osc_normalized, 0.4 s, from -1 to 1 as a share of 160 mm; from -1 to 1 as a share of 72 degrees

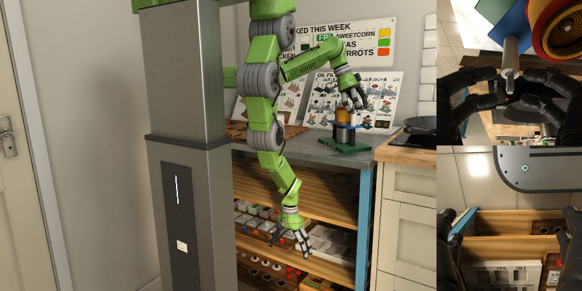R 211 -181 514, 0 0 -100, 0 100 0, 126, tips 18 -74 147, 18 74 147, -18 74 147, -18 -74 147. L 450 -341 1012, 2 -42 -91, 100 8 -1, 28, tips 19 22 130, 18 -22 131, -18 -22 130, -18 22 130. Base. Camera -861 -775 1247, 73 63 -25, 64 -76 -6

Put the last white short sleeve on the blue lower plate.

[0.000, 0.000, 0.000, 0.000, 0.000, 0.000, -1.00, 0.000, 0.000, 0.000, 0.000, 0.000, 0.000, 0.000, 0.000, 0.000, 0.000, 0.000, 0.000, 0.083, 0.263, 0.235, 0.001, 0.000, 0.123, 0.55, 0.000, 0.000, 0.000, 0.000, 0.000, 0.000, 0.000, 0.000, 0.000, 0.000, 0.000, 0.000, 0.000, 0.000, 0.000]
